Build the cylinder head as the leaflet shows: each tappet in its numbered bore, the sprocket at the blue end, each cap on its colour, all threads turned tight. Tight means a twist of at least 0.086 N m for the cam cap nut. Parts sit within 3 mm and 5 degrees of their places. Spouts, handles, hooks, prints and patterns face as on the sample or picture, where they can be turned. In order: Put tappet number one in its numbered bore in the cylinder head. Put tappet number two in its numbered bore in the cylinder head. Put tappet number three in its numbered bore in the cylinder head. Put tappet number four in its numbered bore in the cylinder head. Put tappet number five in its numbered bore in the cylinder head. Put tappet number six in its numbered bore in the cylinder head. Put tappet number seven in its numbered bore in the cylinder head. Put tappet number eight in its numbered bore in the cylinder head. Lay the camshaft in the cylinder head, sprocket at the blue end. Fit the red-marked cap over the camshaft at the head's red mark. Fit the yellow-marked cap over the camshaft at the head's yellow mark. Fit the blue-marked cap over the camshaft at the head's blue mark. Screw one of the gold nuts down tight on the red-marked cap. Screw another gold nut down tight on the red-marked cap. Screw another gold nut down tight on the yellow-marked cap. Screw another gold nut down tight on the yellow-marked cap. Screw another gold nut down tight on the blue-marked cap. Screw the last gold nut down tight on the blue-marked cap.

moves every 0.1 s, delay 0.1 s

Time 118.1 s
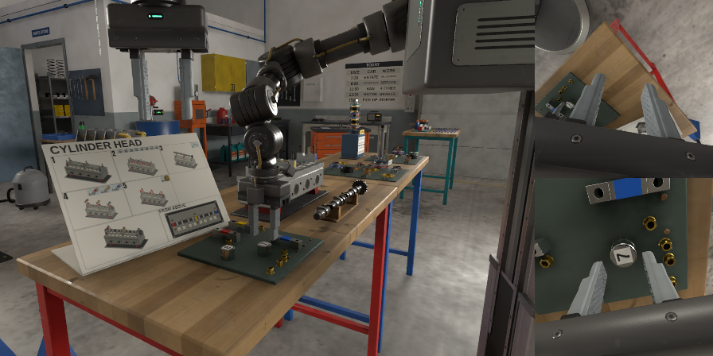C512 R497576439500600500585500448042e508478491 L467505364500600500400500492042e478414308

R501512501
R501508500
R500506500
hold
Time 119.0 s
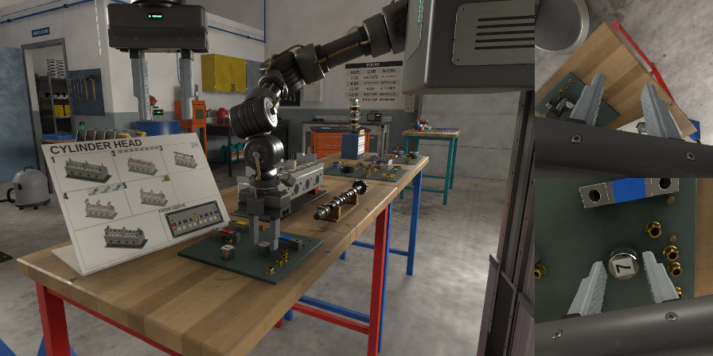C512 R497581439500600500585500448042e509482491 L467505364500600500400500492042e478414308

R500500500500500500468
R500498500
R501491501
R501483504e497486506
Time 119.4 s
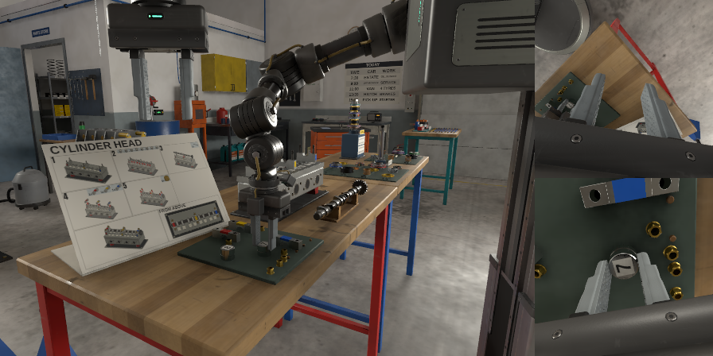C512 R497581439500600500585500448031e509482491 L467505364500600500400500492042e478414308

R503474514e498478517
R506467526
R509465539
R511467546
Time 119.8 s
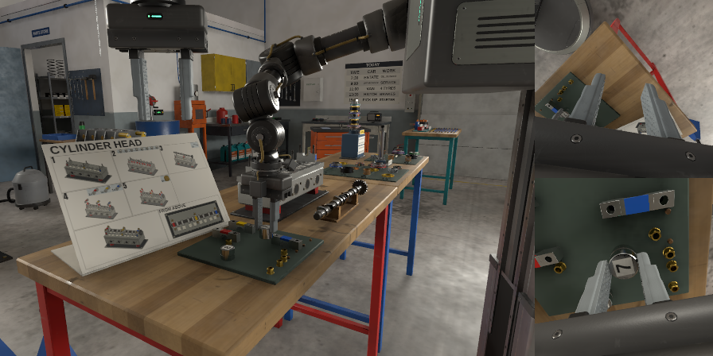C512 R499571445500600500585500448031e509475496 L467505364500600500400500492042e478414308

R511470551
R512472553e521473550
R512474553e525474549
R512475553e529474548
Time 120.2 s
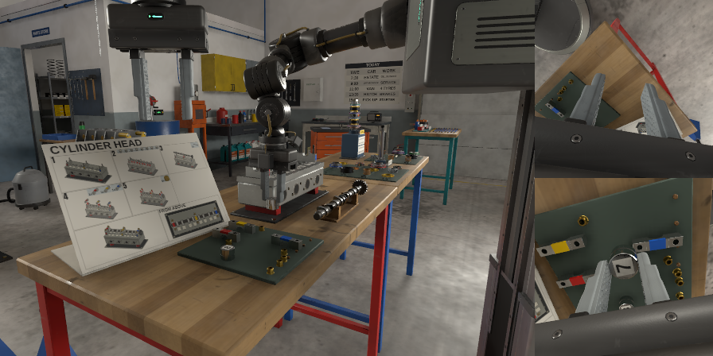C512 R503559465500600500585500448031e515465515 L467505364500600500400500492042e478414308

R512476554
R513477556
R513478556
R513478555
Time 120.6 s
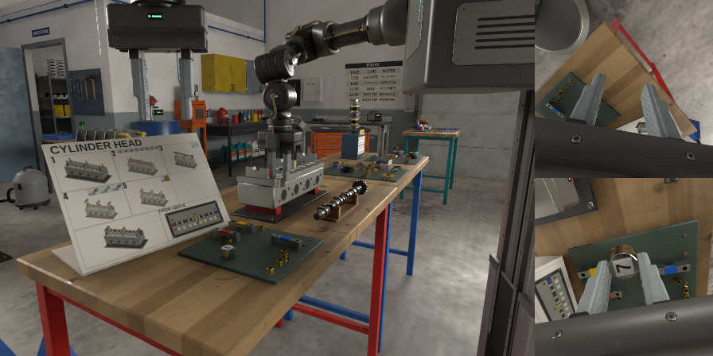C512 R508550485500600500585500448031e528456534 L467505364500600500400500492042e478414308

R512478555
R512478555e547482532
R512479555e547483528
R513480556e548484525
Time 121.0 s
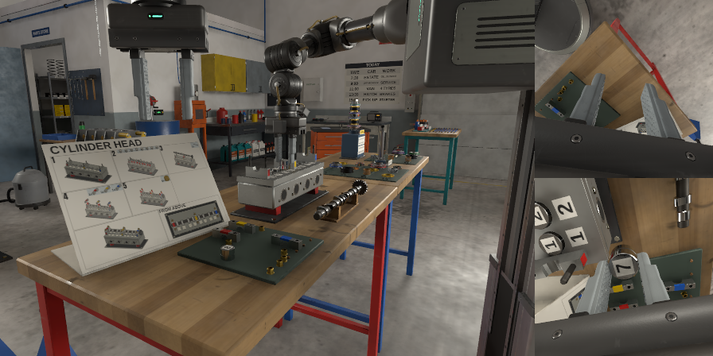C512 R513542506500600500585500448031e545450548 L467505364500600500400500492042e478414308

R513482556e547489521
R512482556e544490517
R513484557e542493514
R513485558e537490510
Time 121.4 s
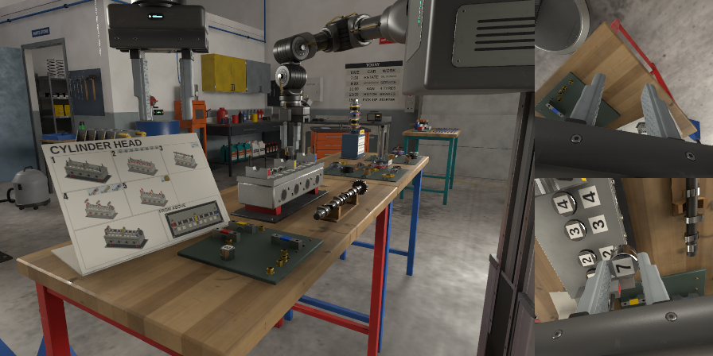C512 R518535528500600500585500448031e564445557 L467505364500600500400500492042e478414308

R513488558e534490508
R512490558e529494506
R513495558e526498505
R513500558
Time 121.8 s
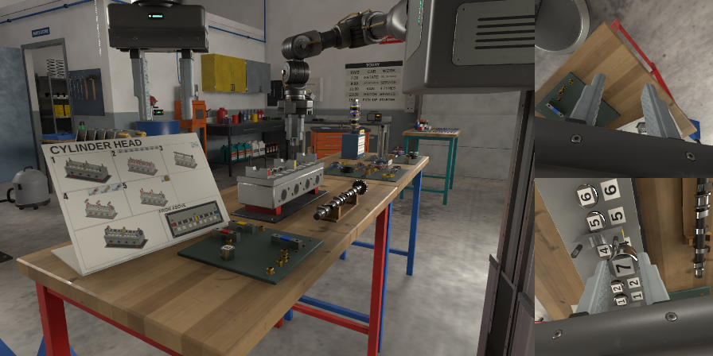C512 R523530550500600499585500448031e578441560 L467505364500600500400500492042e478414308

R513509557
R512518555
R510530544
R507539533
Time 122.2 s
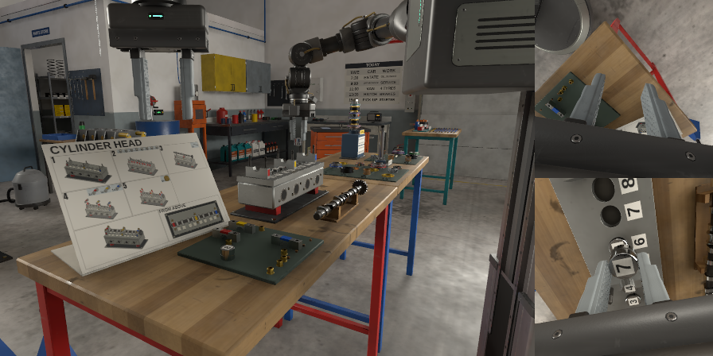C512 R528535571500600499585500448031e583443561 L467505364500600500400500492042e478414308

R503539518
R501532508
R500518501
R500507499
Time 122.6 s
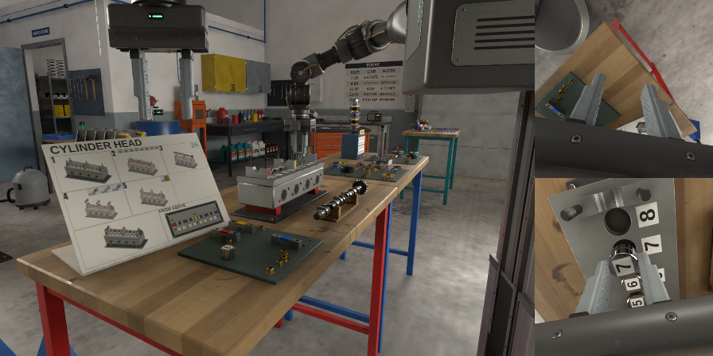C512 R529548579500600500585500448031e580449561 L467505364500600500400500492042e478414308

hold
hold
hold
R499501499500502500500
R499502499500505500500
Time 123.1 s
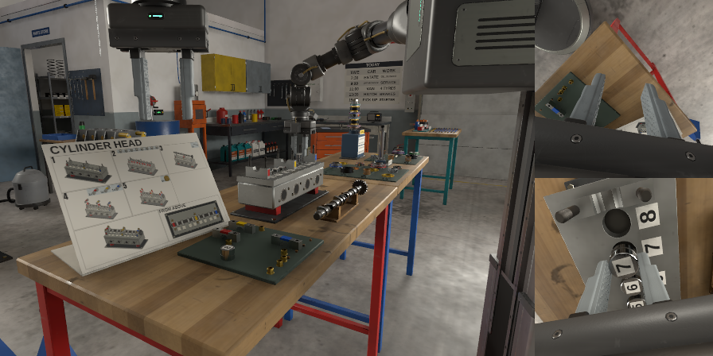C512 R529549578500600500585500448031e580450561 L467505364500600500400500492042e478414308

R499504498500507500500
R500505499
R500506499
R500506500
